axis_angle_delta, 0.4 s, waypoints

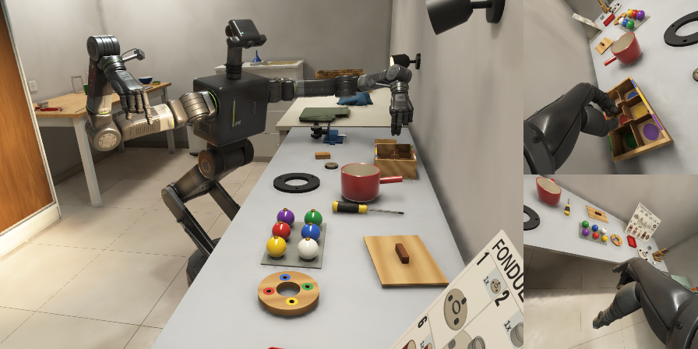R 224 -536 1081, 0 0 -100, 100 0 0, 72, tips 15 -12 123, 15 105 124, 6 44 79, -10 40 70, -21 38 66. L 632 262 917, 4 -5 -100, -51 85 -6, 8, tips 15 -35 124, 24 -58 126, 6 -58 125, -10 -40 66, -21 -39 60. Base. Camera 1262 -1108 1316, -65 67 -35, 73 68 -5

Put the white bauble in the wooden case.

right position: 1.6 -0.8 -1.0; rotation: 0.01 0.02 -1.00 3.6; gripper: 5.7; thumb: 0.0 1.0 0.1; index: 0.0 -1.4 0.0; middle: 0.0 0.0 -0.4; ring: 0.0 0.0 -0.3; little: 0.0 0.1 -0.7
left position: -0.6 0.4 2.0; rotation: 0.82 0.57 -0.08 0.5; gripper: 0.7; thumb: 0.0 0.0 0.0; index: 0.0 0.0 0.0; little: 0.0 0.0 0.0
base: 0.0 0.0 0.0
